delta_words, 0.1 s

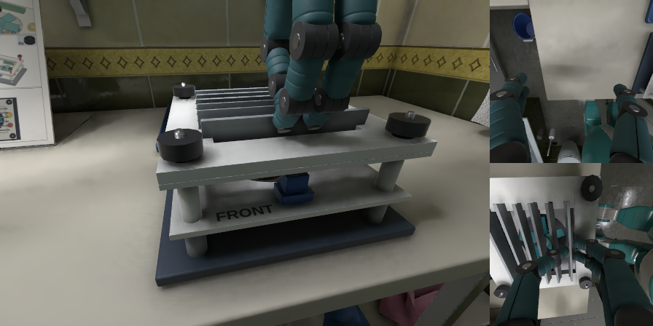R 36 43 164, 1 100 -9, 23 -9 -97, 6, tips 0 -12 145, 12 11 146, -12 10 147. L -306 -6 161, 0 100 0, 99 0 14, 126, tips 0 75 145, 12 -74 147, -12 -74 147. Base. Head -8 29. Camera 897, 0 49 87, 100 0 0

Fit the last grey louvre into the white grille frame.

R right 0 open 1t500500500i500501500m500502500 B500500500
